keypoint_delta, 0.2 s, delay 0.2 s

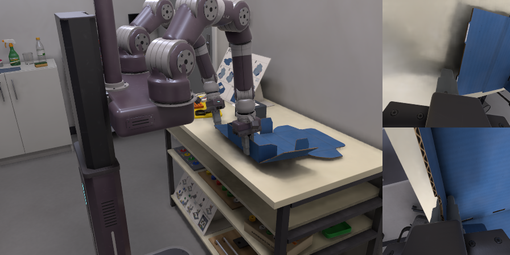R 190 580 1117, 9 100 -5, 92 -6 38, 7. L 101 610 1434, 15 92 -37, 34 -40 -85, 0. Base. Camera 635, -2 39 92, 100 4 0

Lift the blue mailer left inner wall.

R500513500507499502494500497 L505491487501501501501501501 B500500500
